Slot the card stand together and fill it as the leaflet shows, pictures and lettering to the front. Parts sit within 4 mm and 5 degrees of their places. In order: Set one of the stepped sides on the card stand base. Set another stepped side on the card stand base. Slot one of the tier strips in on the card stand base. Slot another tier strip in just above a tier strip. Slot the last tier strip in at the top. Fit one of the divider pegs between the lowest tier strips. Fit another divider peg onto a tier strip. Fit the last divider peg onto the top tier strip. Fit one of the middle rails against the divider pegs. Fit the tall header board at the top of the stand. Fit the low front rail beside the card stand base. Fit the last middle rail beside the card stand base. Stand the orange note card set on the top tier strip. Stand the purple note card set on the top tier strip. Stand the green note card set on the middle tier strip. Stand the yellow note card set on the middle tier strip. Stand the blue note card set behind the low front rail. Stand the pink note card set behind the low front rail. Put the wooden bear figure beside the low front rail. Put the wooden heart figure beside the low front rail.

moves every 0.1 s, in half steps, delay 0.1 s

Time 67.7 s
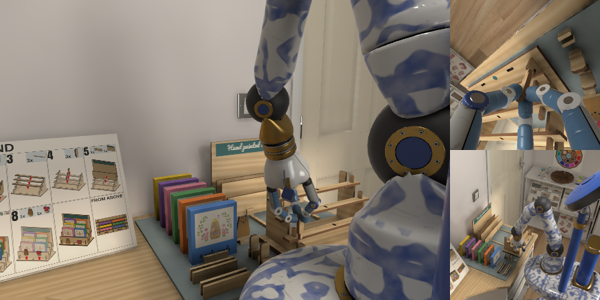C511 R538567399529593524421509561003t500488647i506504645m493505644e534439346

R533492531498464498500t500515492i497489496m502491497
R531494529498464500500
R531494527498464500500
R531496525500464500500
R529496523502464500500
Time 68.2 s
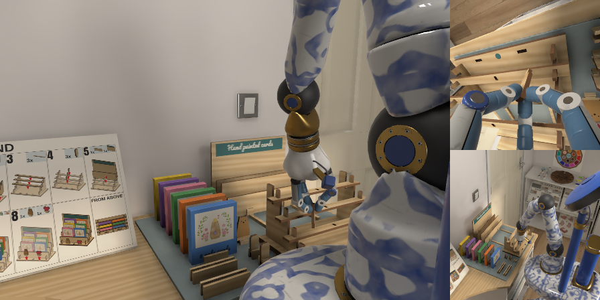C511 R546566407522593528407511534003t500488647i506504645m492505644e541438347

R528496521502466502500
R530498519502466502500t500513494i490493493m510494494
R530498519502464502500
R530498519502464502500
R532498519502464500500
